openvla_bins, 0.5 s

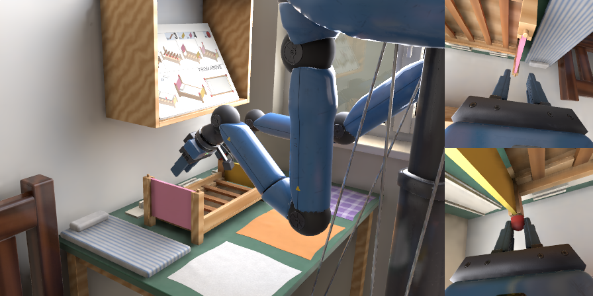R -1 20 1710, -51 51 69, -72 19 -67, 25. L -116 58 1301, -56 59 59, -58 23 -78, 36. Base. Camera 1399, 2 -96 -29

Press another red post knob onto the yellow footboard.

128 132 129 128 128 128 0 128 128 128 128 128 128 97 128 128 128
